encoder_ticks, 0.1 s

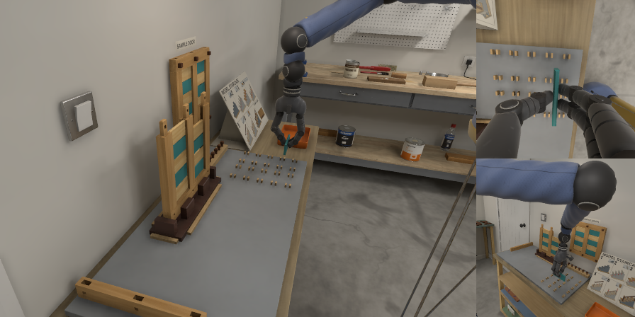R joints 95 66 -120 112 -67 -6 -45, 602 -469 145, -3 1 -100, -100 0 3, 4, tips 0 -14 176, 15 12 178, -15 12 178. Torso joints 878. Base. Camera 493 643 637, 23 -85 -46, -96 -28 4
3126,2795,684,3326,1291,1975,1532,4,0,-14,176,15,12,178,-15,12,178,878,0,0,2048

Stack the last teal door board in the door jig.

3144,2745,714,3325,1253,2006,1585,0,0,-8,173,15,5,176,-15,7,176,879,0,0,2048
